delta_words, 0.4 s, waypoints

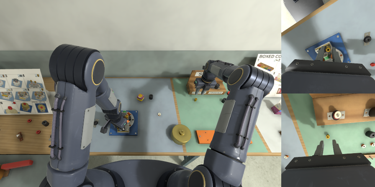R 388 700 549, 0 100 0, 100 0 0, 29. L -128 727 319, 0 100 0, -85 0 53, 25. Base. Head 0 52. Camera 1591, 0 79 61, 100 0 0

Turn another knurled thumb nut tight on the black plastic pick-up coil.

R right 0 L right 1 away 1 ccw 7 close 16 B500500500
